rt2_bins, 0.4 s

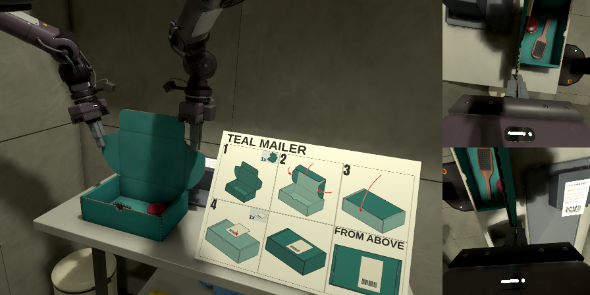R 619 -154 205, 0 1 -100, 100 -6 0, 2. L 617 141 167, 2 -34 -94, -100 -6 0, 2. Base. Camera -56 -432 454, 91 28 -32, 31 -95 7

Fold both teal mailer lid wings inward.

0 122 129 128 127 128 74 254 116 125 127 128 128 182 254 128 128 128
